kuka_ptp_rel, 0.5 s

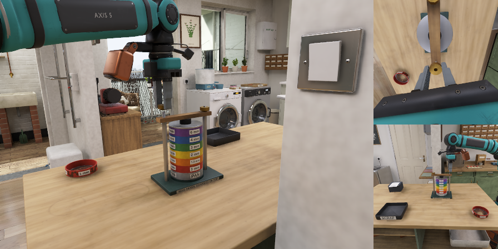R joints -1 17 65 0 98 -168, 818 9 242, 0 0 -100, -19 -98 0, 29. Base. Camera 324 -435 342, 78 58 -23, 59 -81 -2

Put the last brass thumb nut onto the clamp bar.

PTP_REL {A1 0.00, A2 -0.23, A3 1.37, A4 0.00, A5 -1.14, A6 0.00}
GRIP(0.4)
